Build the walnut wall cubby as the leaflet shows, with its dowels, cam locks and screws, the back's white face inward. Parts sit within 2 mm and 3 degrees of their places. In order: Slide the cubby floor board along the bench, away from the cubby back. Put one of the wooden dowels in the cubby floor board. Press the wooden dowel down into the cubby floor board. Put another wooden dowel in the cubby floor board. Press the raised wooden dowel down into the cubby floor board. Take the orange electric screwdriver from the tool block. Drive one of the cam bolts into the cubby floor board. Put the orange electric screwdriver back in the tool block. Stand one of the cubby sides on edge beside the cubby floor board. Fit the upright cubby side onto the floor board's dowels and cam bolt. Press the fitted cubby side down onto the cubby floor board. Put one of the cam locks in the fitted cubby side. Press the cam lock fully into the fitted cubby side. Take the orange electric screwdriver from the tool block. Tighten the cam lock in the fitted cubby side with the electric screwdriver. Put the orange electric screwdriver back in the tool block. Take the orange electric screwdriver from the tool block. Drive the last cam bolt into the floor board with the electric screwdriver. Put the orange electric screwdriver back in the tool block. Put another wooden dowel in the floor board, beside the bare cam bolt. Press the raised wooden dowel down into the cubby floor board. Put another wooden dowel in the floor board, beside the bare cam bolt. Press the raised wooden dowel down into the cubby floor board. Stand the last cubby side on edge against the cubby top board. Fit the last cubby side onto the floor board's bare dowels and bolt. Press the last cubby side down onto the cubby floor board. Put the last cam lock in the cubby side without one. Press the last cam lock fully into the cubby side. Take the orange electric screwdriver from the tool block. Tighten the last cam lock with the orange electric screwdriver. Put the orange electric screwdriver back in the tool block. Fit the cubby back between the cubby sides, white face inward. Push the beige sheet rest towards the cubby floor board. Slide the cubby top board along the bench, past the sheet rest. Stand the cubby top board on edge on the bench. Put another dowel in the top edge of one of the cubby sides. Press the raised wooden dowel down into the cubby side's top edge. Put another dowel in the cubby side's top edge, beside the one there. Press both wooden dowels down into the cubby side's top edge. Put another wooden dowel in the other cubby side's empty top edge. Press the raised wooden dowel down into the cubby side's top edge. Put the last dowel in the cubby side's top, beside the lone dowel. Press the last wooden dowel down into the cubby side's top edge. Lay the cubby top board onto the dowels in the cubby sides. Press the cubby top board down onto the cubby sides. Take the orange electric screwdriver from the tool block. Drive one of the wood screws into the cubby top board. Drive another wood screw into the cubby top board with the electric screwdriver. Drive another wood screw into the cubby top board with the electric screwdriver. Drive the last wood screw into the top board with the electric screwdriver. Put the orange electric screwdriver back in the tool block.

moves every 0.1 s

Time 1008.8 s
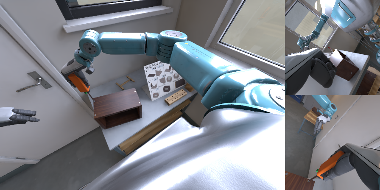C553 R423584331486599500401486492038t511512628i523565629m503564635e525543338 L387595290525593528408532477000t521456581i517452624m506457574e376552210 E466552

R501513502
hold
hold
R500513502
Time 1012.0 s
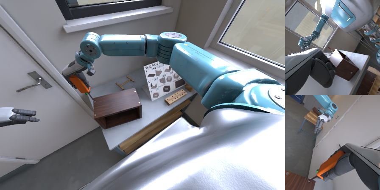C553 R423585331485599500401486492038t510512627i523565629m503564635e525544338 L387595290525593528408532477000t521456581i517452624m506457574e376552210 E466552

hold
hold
hold
hold
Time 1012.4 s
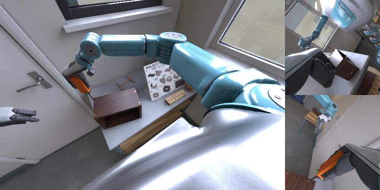C553 R423586331486599500401486492038t510512627i523565629m503564635e525544338 L387595290525593528408532477000t521456581i517452624m506457574e376552210 E466552

hold
hold
hold
hold
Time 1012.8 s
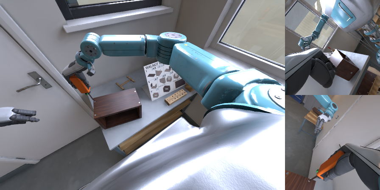C553 R423586331486599500401486492038t510512627i523565629m503564635e525544338 L387595290525593528408532477000t521456581i517452624m506457574e376552210 E466552

hold
hold
hold
hold
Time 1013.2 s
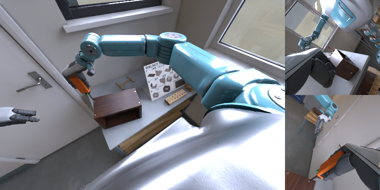C553 R423586331486599500401486492038t510512627i523565629m503564635e525544338 L387595290525593528408532477000t521456581i517452624m506457574e376552210 E466552

hold
hold
R501514503
R501516503
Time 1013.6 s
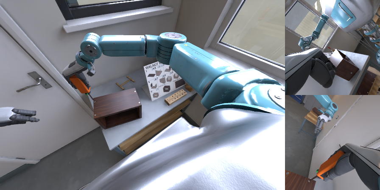C553 R423586331486599500401486491038t510512627i523565629m503564635e525544338 L387595290525593528408532477000t521456581i517452624m506457574e376552210 E466552

hold
R500517503
hold
hold
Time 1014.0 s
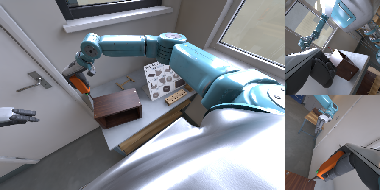C553 R422586331485599500402485491038t509512627i523565629m503564635e525544338 L387595290525593528408532477000t521456581i517452624m506457574e376552210 E466552

hold
hold
hold
hold
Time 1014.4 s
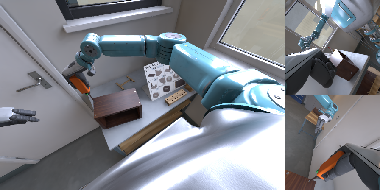C553 R422586331485599500402485491038t509512627i523565629m503564635e525544338 L387595290525593528408532477000t521456581i517452624m506457574e376552210 E466552

hold
hold
hold
R501511502500502500500
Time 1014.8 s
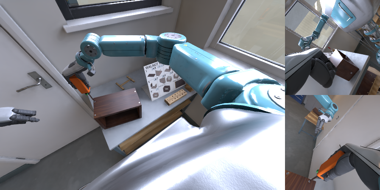C553 R423586331485599500402485491038t509512627i523565629m503564635e525544338 L387595290525593528408532477000t521456581i517452624m506457574e376552210 E466552

R501505501500501500500
R500499500
R501491499500501500500e501493501
R504481500e505488502
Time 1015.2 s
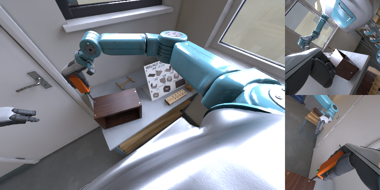C553 R424584330486599500401486491038t511512628i523565629m503564635e526543338 L387595290525593527408532476000t521456581i517452624m506457574e377552209 E466552

R510474502500503501500e511485504
R526481509500509501500e527487508
R541492514499514500500e544492510
R550498517499517500500e549495508
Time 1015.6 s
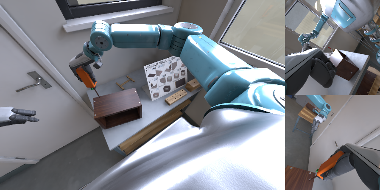C553 R436577334485599501401485505038t511512628i523565629m503564635e536538341 L387595290525593527408532476000t521456581i517452624m506457574e376552209 E466552

R552498518500517500500e550497504
R551499517500517500500e550498501
R551500517500518500500e550499498
R551500518500518500500e548500494
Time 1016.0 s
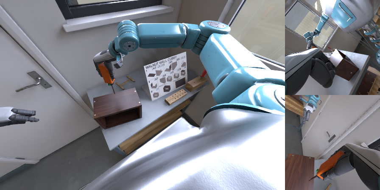C553 R455577341485599505405484527038t511512628i523565629m503564635e558537342 L387595290525593527408532476000t521456581i517452624m506457574e376552209 E466552

R551499518500517500500e547500491
R552500516499517500500e546500488
R552503516499518499500e545501485
R551503516500518499500
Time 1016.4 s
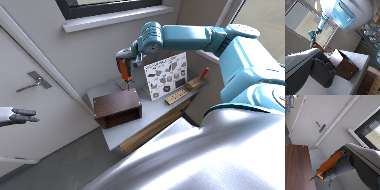C553 R479579350486599508417484553038t511512628i523565629m503564635e578539337 L387596290525593528408532476000t521456581i517452624m506457574e376552209 E466552

R552506514500518499500
R553509511500518499500
R551510511500518500500
R551512510500517500500
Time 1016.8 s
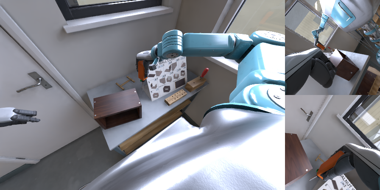C553 R501583355489599512434484573038t511512628i523565629m503564635e595540327 L387596290525593527408532476000t521456581i517452624m506457574e376552210 E466552

R551513508500517500500
R551515507500518499500
R551516508499518499500
R551515509499518499500e524499470
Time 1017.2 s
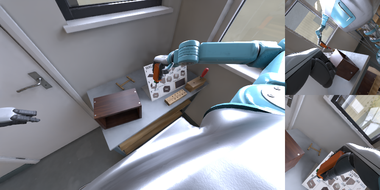C553 R523590359492599514455484588038t511512628i523565629m503564635e608538315 L387596290525593528408532476000t521456581i517452624m506457574e376552210 E466552

R551514510500519499500e521499471
R549513511500519499500e518499474
R548511513500519500500e514497477
R546510515500519500500e510498482
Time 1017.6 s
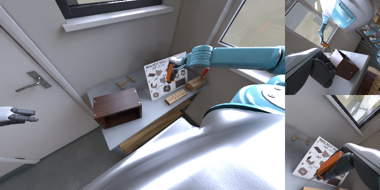C553 R544594364496599515481484597038t511512628i523565629m503564635e616537303 L387595290525593528408532477000t521456581i517452624m506457574e376552209 E466552

R544509518500519499500
R542507520500519499500
R540506521500519499500
R539504522500519500500
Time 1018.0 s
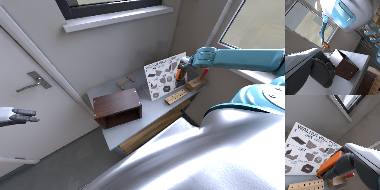C553 R562598373501599515508485598038t511512628i523565629m503564635e618536299 L387595290525593527408532476000t521456581i517452624m506457574e376552209 E466552

R538504523500519500500
R538504523500519499500
R538504523500519499500
R538503524500519500500
